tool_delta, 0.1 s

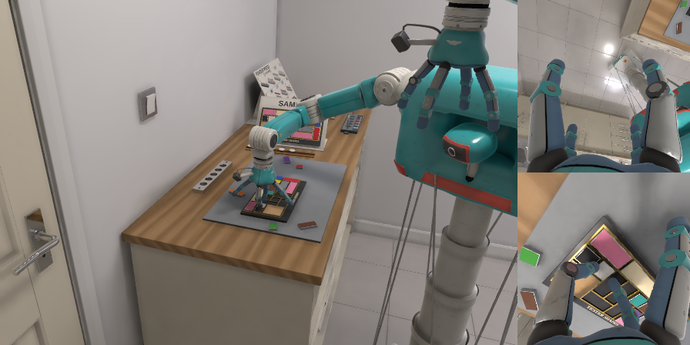R 22 656 1163, 0 100 0, 30 0 95, 22, tips 0 -18 123, 94 0 110, 0 18 123, -94 0 110. L 298 194 639, 0 100 0, -69 0 73, 126, tips 0 73 123, 73 0 123, 0 -73 123, -73 0 123. Base. Camera 695, 1 43 90, 100 -2 0

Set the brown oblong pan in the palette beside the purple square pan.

R499500491500500500506t500496500i502500498m500504500r498500498 L500500500 B500500500
